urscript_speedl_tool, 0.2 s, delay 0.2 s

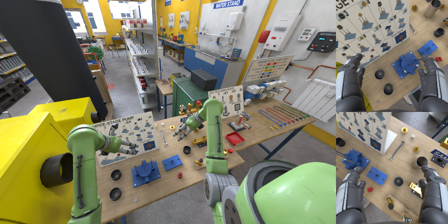R 95 516 471, -41 87 28, 57 0 82, 126, tips 18 -74 147, 18 74 147, -18 74 147, -18 -74 147. L -242 516 349, 13 87 48, 96 0 -27, 126, tips 18 74 147, 18 -74 147, -18 -74 147, -18 74 147. Base. Head -20 38. Camera 779, 0 63 78, 100 0 0

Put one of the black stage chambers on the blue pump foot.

speedl(in_tool([0.000, -0.010, -0.004, -0.01, 0.01, -0.01]), a=5) # right
rq_move(0) # right
set_thumb([0.000, 0.000, 0.000]) # right
set_index([0.000, 0.000, 0.000]) # right
set_middle([0.000, 0.000, 0.000]) # right
set_ring([0.000, 0.000, 0.000]) # right
speedl(in_tool([-0.007, -0.001, -0.006, 0.00, 0.00, 0.00]), a=5) # left
rq_move(0) # left
set_thumb([0.000, 0.000, 0.000]) # left
set_index([0.000, 0.000, 0.000]) # left
set_middle([0.000, 0.000, 0.000]) # left
set_ring([0.000, 0.000, 0.000]) # left
set_base([-0.004, 0.002, 0.00])
set_head([0.00, 0.00])
